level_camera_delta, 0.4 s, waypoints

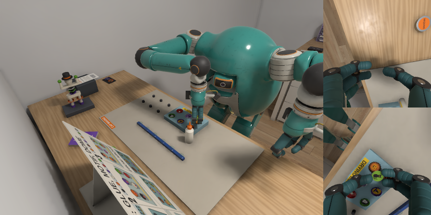R 117 509 607, 0 100 0, -9 0 -100, 17, tips 0 -17 129, 12 17 130, -12 17 130. L 330 439 359, 0 100 1, -89 0 -45, 21, tips 0 20 129, 12 -19 131, -12 -19 130. Base. Camera 557, -3 59 81, 100 5 0

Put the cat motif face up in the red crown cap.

R449501575501568500498t500502499i500499500m500499500 L500501500500500500499t500500500i500500500m500500500 B500500500
